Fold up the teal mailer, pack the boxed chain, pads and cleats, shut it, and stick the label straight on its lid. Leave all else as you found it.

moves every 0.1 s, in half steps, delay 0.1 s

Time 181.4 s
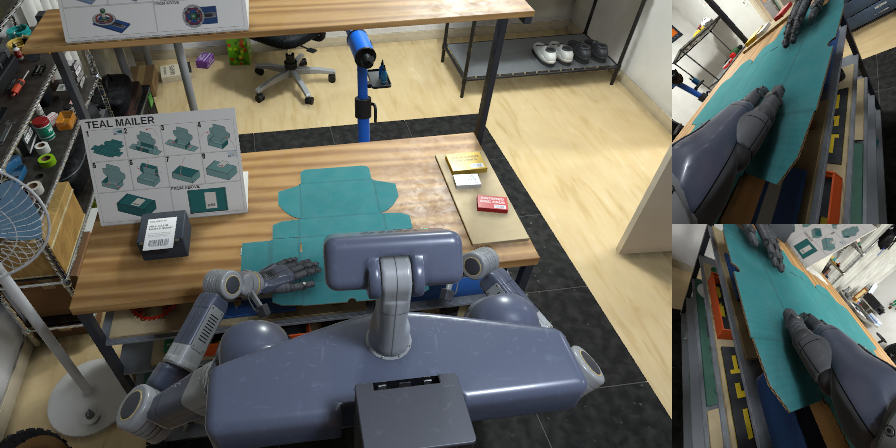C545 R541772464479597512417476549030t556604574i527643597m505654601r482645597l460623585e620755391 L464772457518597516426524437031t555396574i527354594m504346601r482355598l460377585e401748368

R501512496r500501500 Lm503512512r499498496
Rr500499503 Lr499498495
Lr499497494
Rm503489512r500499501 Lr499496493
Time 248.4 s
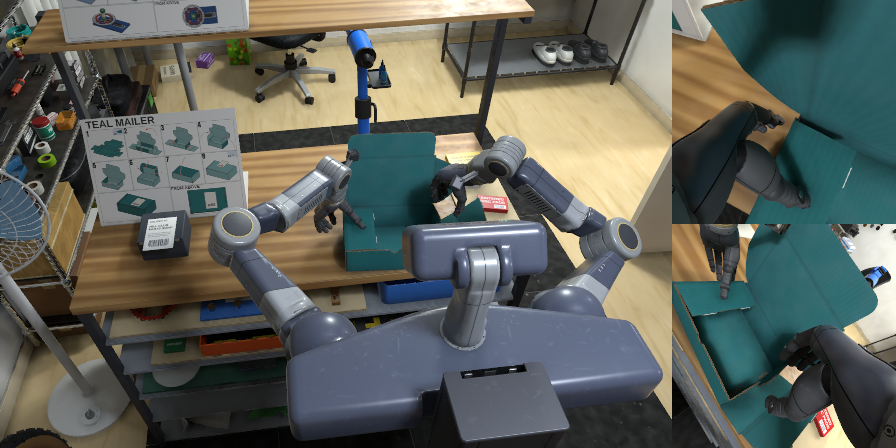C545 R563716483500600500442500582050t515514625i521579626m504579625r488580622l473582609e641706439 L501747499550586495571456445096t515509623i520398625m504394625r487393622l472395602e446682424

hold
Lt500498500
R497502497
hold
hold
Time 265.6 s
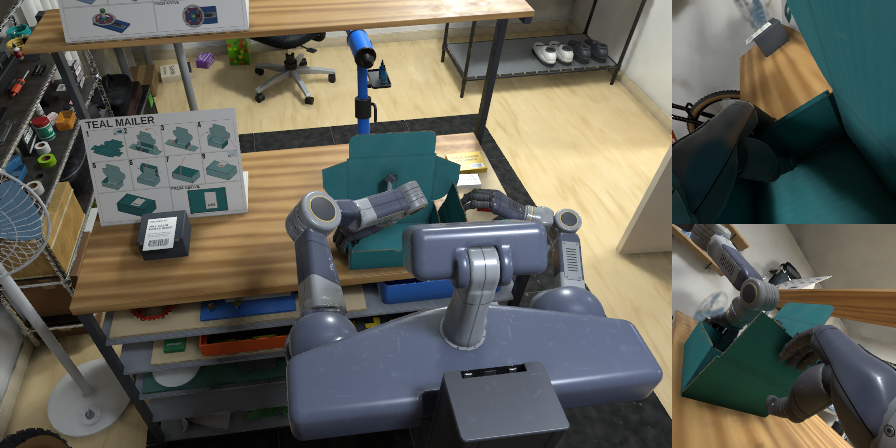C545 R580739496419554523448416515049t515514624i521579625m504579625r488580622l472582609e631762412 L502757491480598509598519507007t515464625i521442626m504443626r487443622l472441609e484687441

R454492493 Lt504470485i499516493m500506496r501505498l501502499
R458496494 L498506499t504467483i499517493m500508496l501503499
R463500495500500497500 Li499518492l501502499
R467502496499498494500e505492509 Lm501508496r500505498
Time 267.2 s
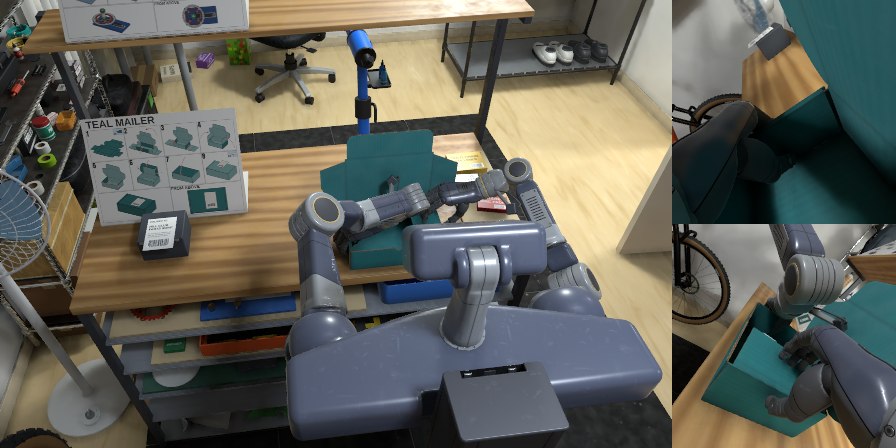C545 R560741495458591498410458492051t515514624i521581626m504579625r488580622l472582609e631739436 L502757491478597509598521507003t515461624i519443625m505443625r487443622l472442609e485688441

Ri500499499
R500504497501500498500
hold
Rm501500500
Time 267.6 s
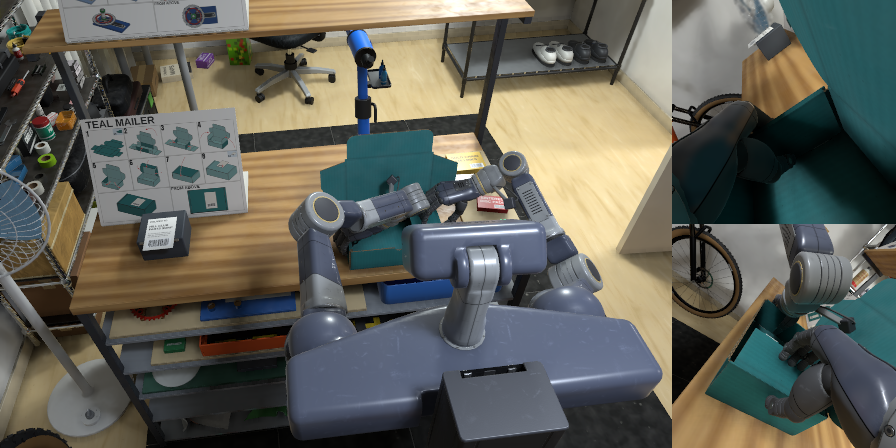C545 R560742495463593497408463490050t515514624i521579625m504580625r488580622l472582609e631735438 L502757491478597509598521507003t515461624i519443625m505443625r487444622l472442609e485688441

R497504500
R495510509501496493500
R493518515501492483500
R493524512502494478500m500499500
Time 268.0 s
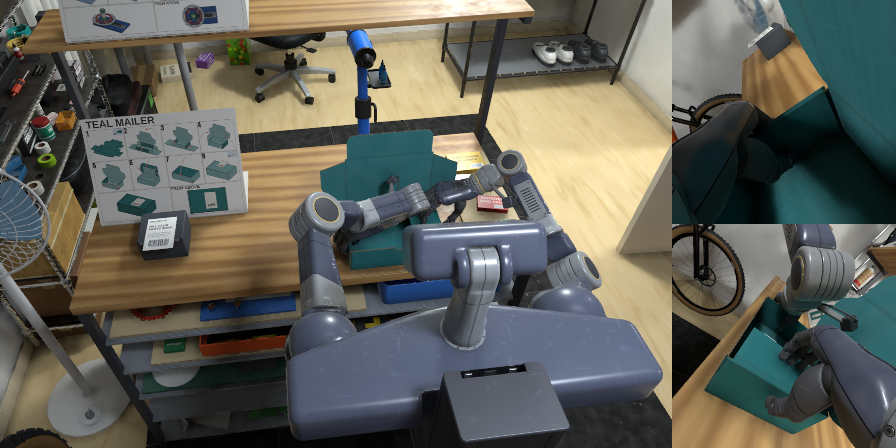C545 R560743497468595496406468487050t515514624i521579625m505580625r488580622l472582609e629732441 L503757491478597509598521507003t515461624i519443625m505443625r487444622l472442609e486688441

R493530505503498477500
R496532499505500475500
R497532497503500477500
R498534499505500475500m499499500
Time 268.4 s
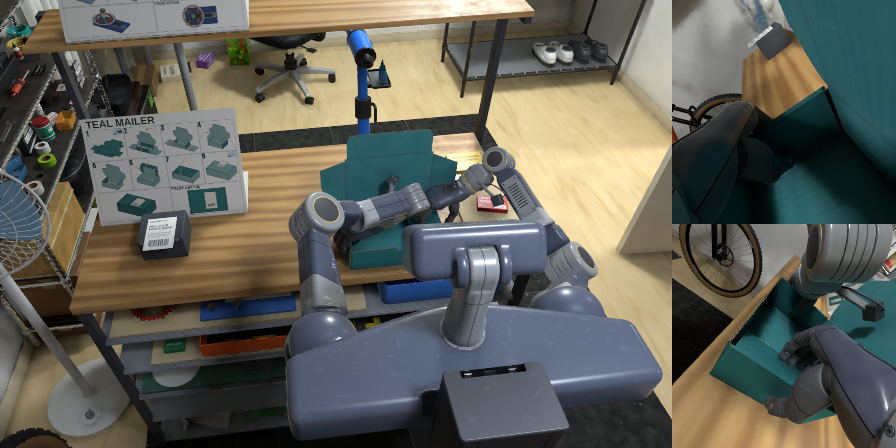C545 R560749498483599498403483485050t515514624i521579625m505580625r488580622l472582609e627730443 L503757491478597509598521507003t515461624i519443625m505443625r487444622l472442609e486688441

R500532497505500475500
R500520497503500484500i499499501m499499501
hold
hold
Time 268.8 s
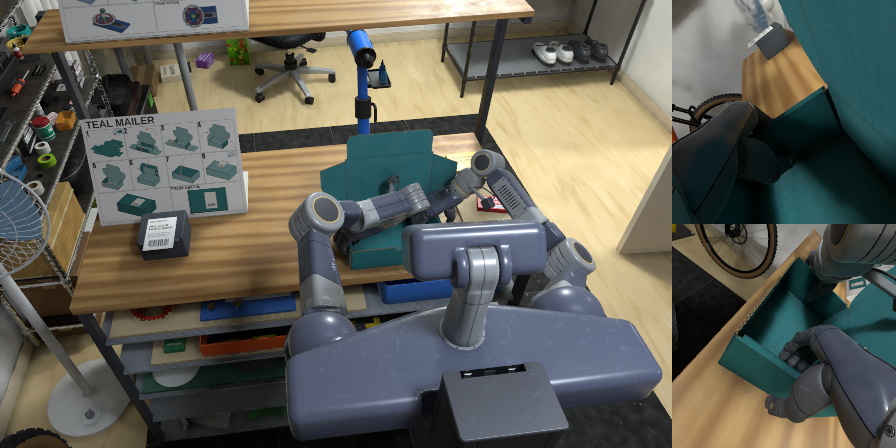C545 R560754498496600500401496485051t515514624i521580625m504579626r488580622l472582609e626728444 L503757491479597509598521507003t515461624i519443625m505443625r487444622l472442609e486688441

Ri500499500m500499500 Lt502470486m500508497r501506497l500502500
Rt500504501m500498500r500496500l500497500
R498506499501500496500t500505500m500499499r500495500l500496500
R497510497501500493500t500505500r500495500 Ll501503499
R497510497501500493500t500505500r500494500l500496500
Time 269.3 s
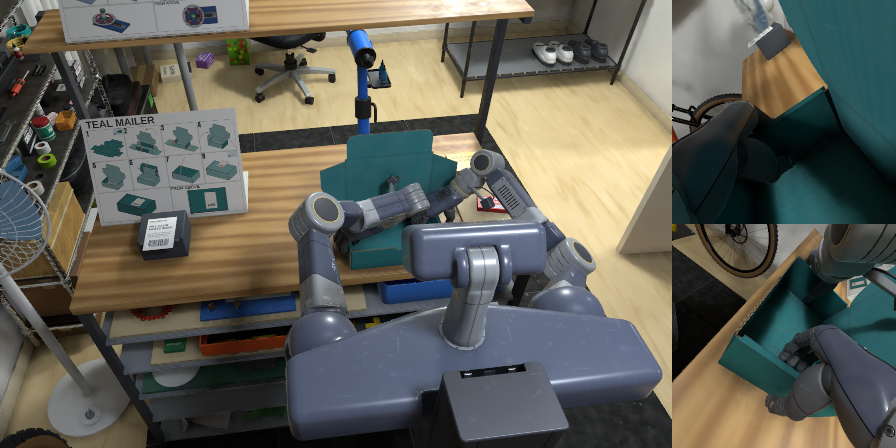C545 R560754498497600500401498485047t515517625i521580626m504579626r488577622l472579609e626728444 L502757491479597509598521507003t515462624i519443625m504443625r487444621l471442609e486688441

R500510500501500493500t500504500r500499500l500496500
R501508498502500491500t500504500l500496500
R503508497502500491500t500504500l500496500
R503508500502500491500t500504500l500496500
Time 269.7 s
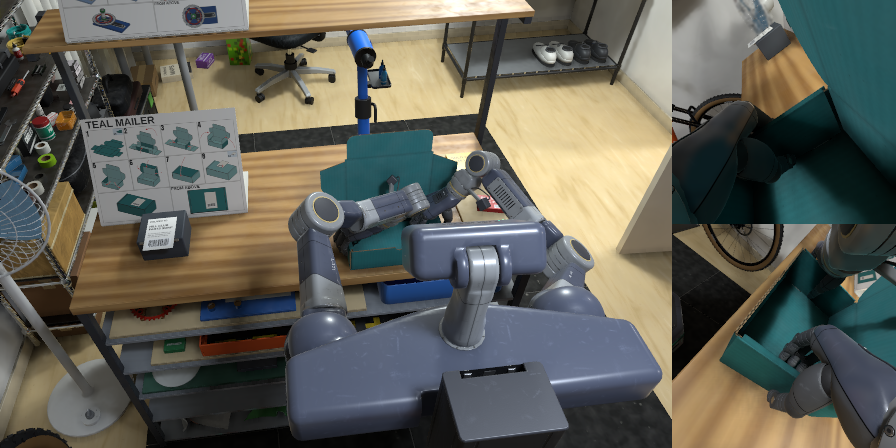C545 R560756498503600501401503485042t515522624i521579626m504578625r488575622l472574609e625727445 L502757491479597509598521507003t515462624i519443625m504443625r487444621l471443609e485688441

R503508500502500491500t500504500l500495500e499480507
R504508498501500493500t500504500l500495500e497486507
R504506498499500494500t500504500l500495500e496490505
R504506498t500504500l500494500
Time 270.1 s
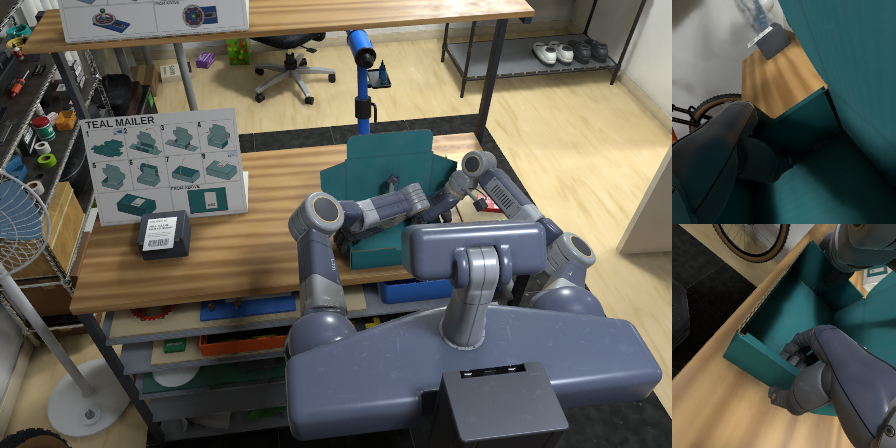C545 R561757498509600502402509485037t515527625i521579626m504578625r488575622l472569609e625725445 L503757491479597509598521506003t515462624i519443625m504443625r487444621l471443609e485688441

R504506498t500504500l500499500
R504506498t500504500
R503504500t500499500l501504500
R503504500t501510497i500493499m501497500r500498499l501508500
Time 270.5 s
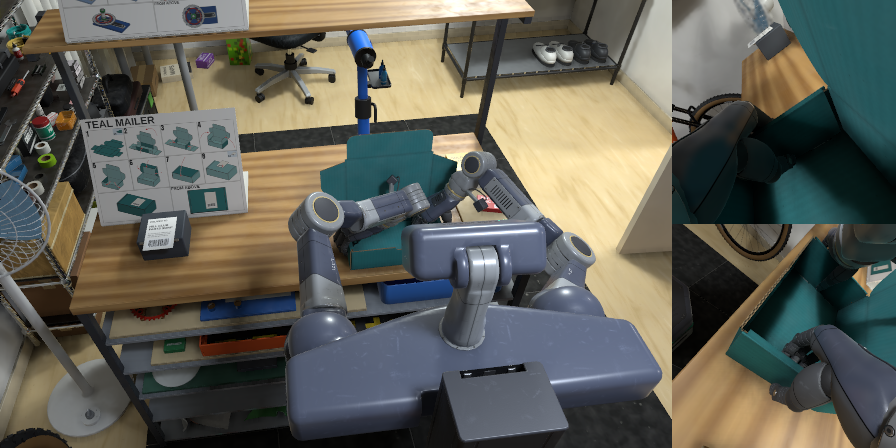C545 R562757498510599502402510485033t515531625i521579626m504578625r488575622l472567610e625725445 L503757491479597509598521507003t515462624i519443625m504443625r487444621l471443609e485688441

Rt502523491i500485498m501492499r500496499
R501504498501500496500t503528488i500482497m500491499 Lt501470485r501505498
R500504497502500491500t503527488m500492498r500496499l500500499
R497506497502500488500t503527488i500483496m500492498r500495499
